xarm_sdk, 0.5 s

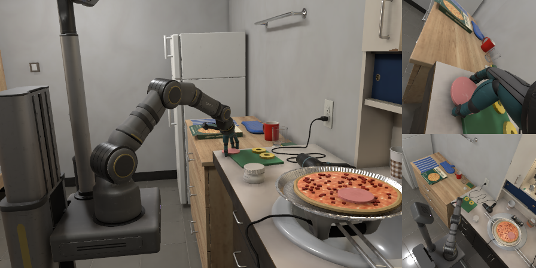R 473 431 72, 0 0 -100, 61 79 0, 66, tips 13 2 105, 18 80 106, 4 80 105. Base. Camera 214 -921 493, 10 97 -24, 99 -11 -3
arm.set_servo_cartesian([473.0, 431.5, 72.4, -179.9, -0.2, 142.6])
arm.set_gripper_position(691)
arm.move_thumb(12.7, 2.0, 105.4)
arm.move_index(17.6, 80.0, 106.5)
arm.move_middle(3.6, 80.3, 105.2)
base.move(0.0, 0.0, 0.0)

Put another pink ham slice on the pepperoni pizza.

arm.set_servo_cartesian([473.2, 431.5, 83.4, -179.9, -0.2, 142.6])
arm.set_gripper_position(439)
arm.move_thumb(13.7, 17.5, 104.6)
arm.move_index(17.7, 68.9, 106.5)
arm.move_middle(3.7, 71.9, 105.3)
base.move(0.1, 0.0, 0.0)
